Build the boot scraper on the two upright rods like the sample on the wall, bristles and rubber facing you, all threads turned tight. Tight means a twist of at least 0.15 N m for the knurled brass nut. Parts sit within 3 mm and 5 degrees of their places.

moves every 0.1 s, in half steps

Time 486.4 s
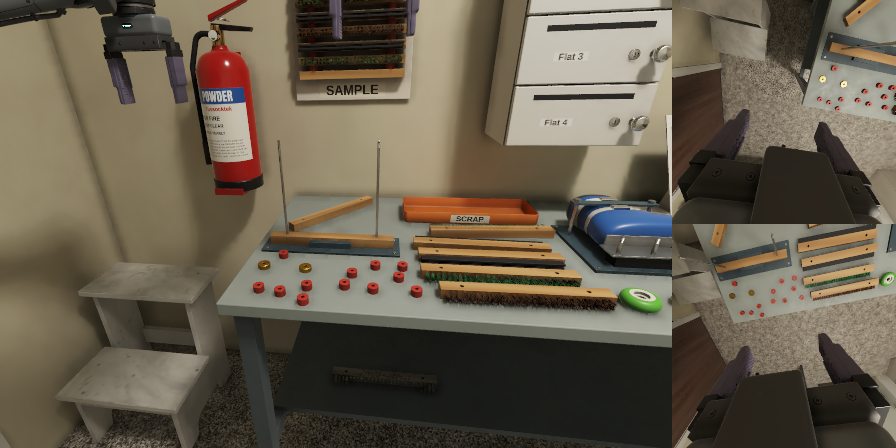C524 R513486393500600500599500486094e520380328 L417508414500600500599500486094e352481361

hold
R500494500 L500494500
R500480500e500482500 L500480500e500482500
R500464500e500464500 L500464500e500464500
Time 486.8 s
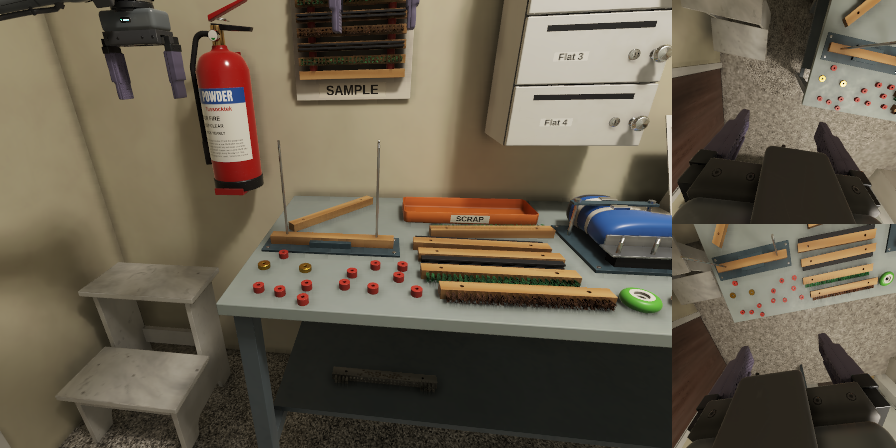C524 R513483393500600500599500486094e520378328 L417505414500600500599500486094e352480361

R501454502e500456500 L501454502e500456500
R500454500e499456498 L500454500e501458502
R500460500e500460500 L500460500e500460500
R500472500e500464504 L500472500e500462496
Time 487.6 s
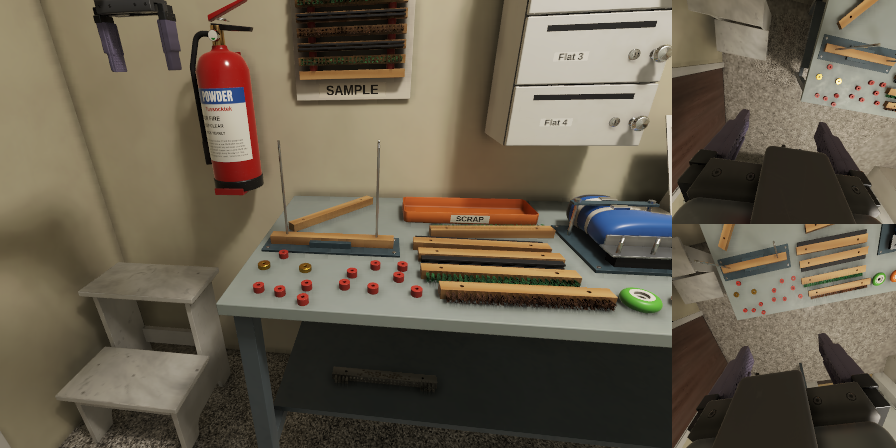C524 R513473393500600500599500486094e520366328 L417495414500600500599500486094e352468361

R500498500
R498502497 L498502497
R487510487502496499500 L490514487503500498500
R473522474503492498500 L478530476510500497500
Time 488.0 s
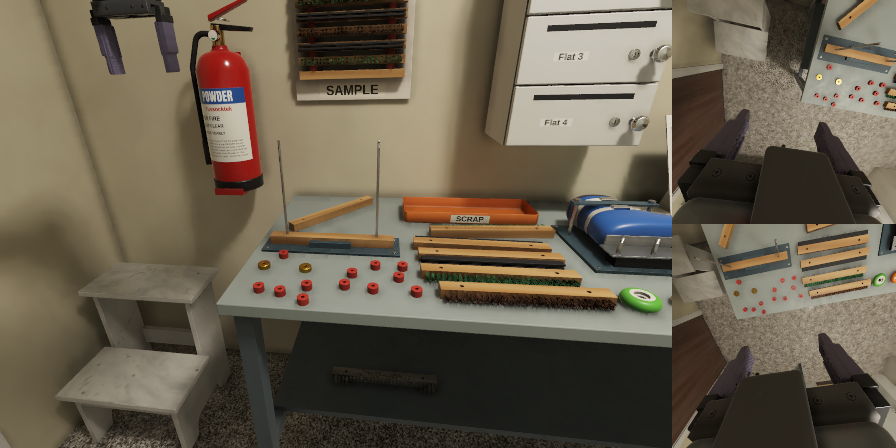C524 R511474391501600501599500488094e521367327 L416497413501600502599499486094e350469360

R457540456506488499500 L462550457515500493500
R444552443506484499500 L452562445520500490500
R436560434508482498500 L443570434520502490500
R433562433509482499500 L439570431520502490500
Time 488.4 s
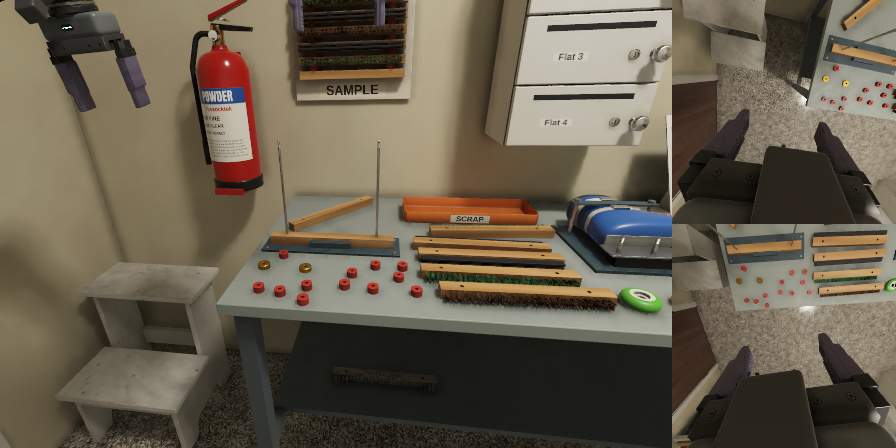C524 R498486378502600507600498500094e525373321 L405510400508598516599495485094e331479347

R435566427509484499500 L436566429518502491500
R440568424507486500500 L433560428515504491500
R443568425507488500500 L429556426514504492500
R446568423505490501500 L425552424512504493500
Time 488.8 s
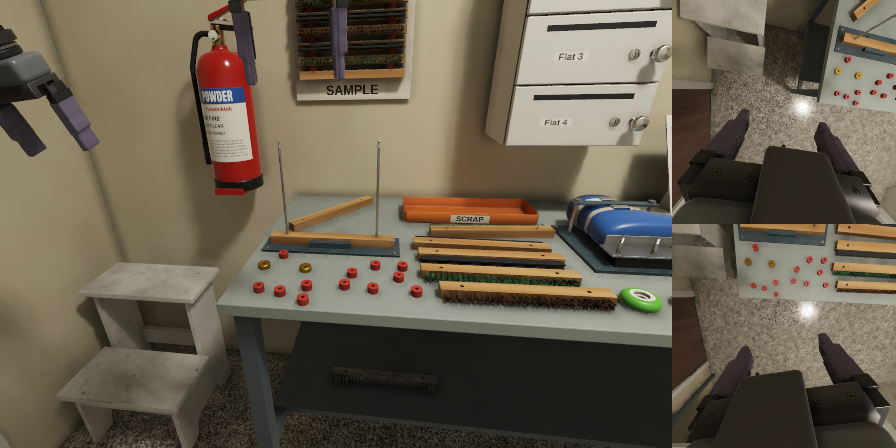C524 R485501362501599512599498511094e528385314 L389524384515595528598490482094e306481331

R451570420505492504500 L422546426507504493500
R457572418505494504500 L421542424506504494500
R459572417504496502500e502572431 L422540421504506495500e419456397
R453570416504498502500e496564437 L416538424505504497500e418444405
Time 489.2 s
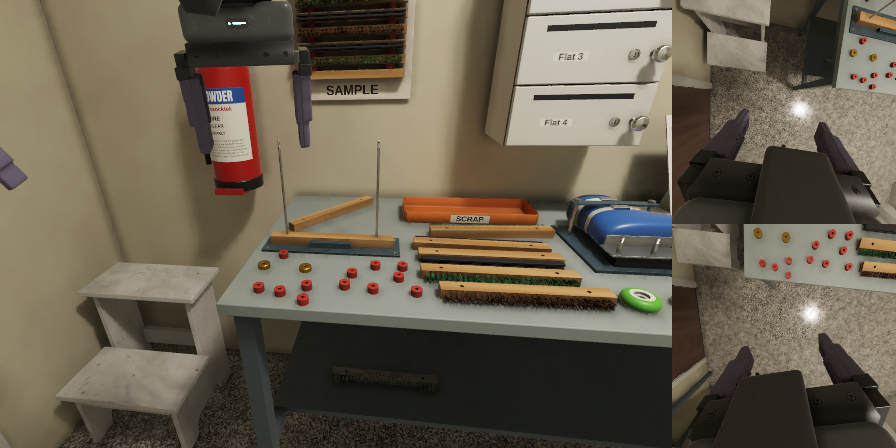C524 R475517344498599516599500515094e530400302 L372533367520593531596486477094e286473310

R449566416505500504500e490558434 L418534419507500496500
R445560417e483564422 L423530416511496498500
R437554419503502501500e474570415 L425526412513492502500
R432548420503504501500e460572407 L428522408516486504500
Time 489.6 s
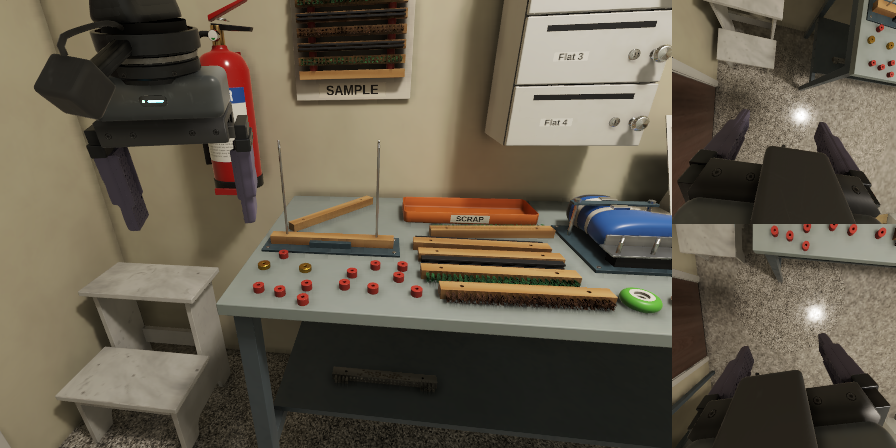C524 R462530326496598518599501513094e526415285 L355539348520590539597487480094e270460299

R426542421503504501500e449572409 L433516405520480506500
R423536423503506501500e433574405 L436512403522476510500
R419532425503508498500e415574395 L445508407523472511500
R416528424503506498500e403564398 L453504416522472513500
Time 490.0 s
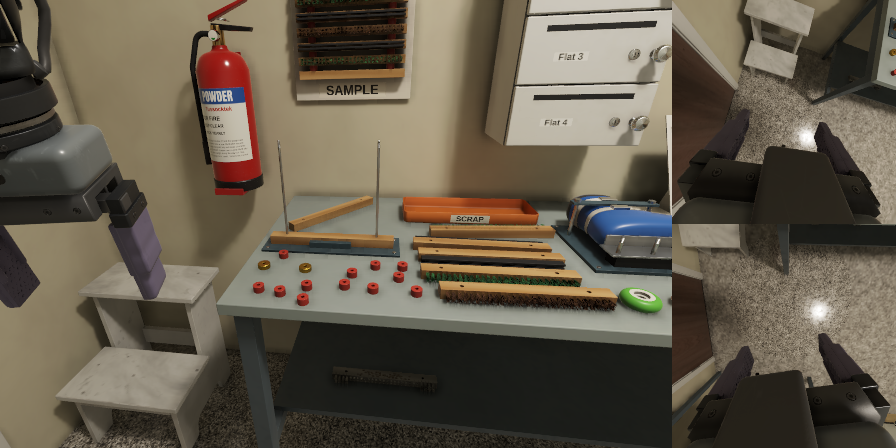C524 R444538308497598519600501508094e511431264 L341541328505583556600496497094e271452283

R423524432503506498500e413554427 L469502437516478511500
R436522445503506498500e431544456 L483500461511484507500e534494456
R453516461502504499500e449528470 L492500484
R469510472501504497500e463518478
